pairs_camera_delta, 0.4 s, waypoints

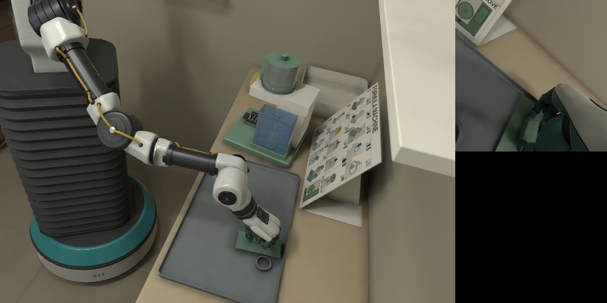R 89 241 1005, -11 73 67, 97 22 -8, 22, tips 15 20 124, 15 71 125, 6 44 66, -9 41 59, -21 40 53. Base. Camera 1633, 11 -74 -67

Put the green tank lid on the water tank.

position x=+0 y=-7 z=-5 grip=-15 thumb thumb_x=+1 thumb_y=+7 thumb_z=-1 index index_x=+1 index_y=-8 index_z=-2 middle middle_x=+0 middle_y=+1 middle_z=-1 ring ring_x=-1 ring_y=+1 ring_z=-1 little little_x=+0 little_y=+0 little_z=-1 | base forward=+0 left=+0 turn_left=+0.0
